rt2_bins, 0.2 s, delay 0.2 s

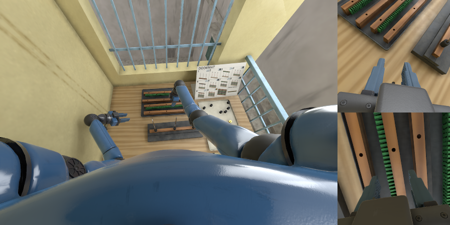R 602 -89 77, 0 20 -98, 100 -1 0, 55. L 456 271 160, 33 -63 -70, -89 -47 0, 35. Base. Camera 92 -6 918, 44 -4 -90, -10 -100 0

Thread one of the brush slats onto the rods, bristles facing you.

0 128 128 116 128 128 128 105 128 128 128 128 128 128 161 128 128 128
